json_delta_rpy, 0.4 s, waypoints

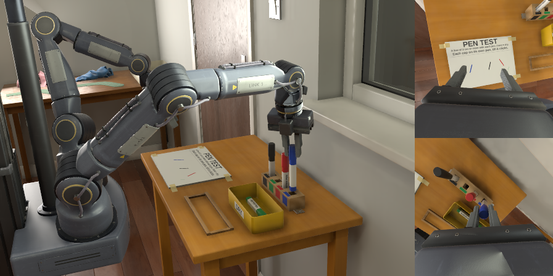R 623 -229 165, 15 14 -98, 71 -70 0, 20. L 390 197 164, 40 -18 -90, -22 -97 10, 80. Base. Camera 86 -1306 645, 25 91 -34, 96 -29 -6

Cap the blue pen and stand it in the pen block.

{"right": {"position": {"x": -0.8, "y": 0.5, "z": -2.0}, "rotation": {"roll": 0.0, "pitch": 0.1, "yaw": 0.0}, "grip": 0.00}, "left": {"position": {"x": -0.1, "y": 0.1, "z": 0.0}}}
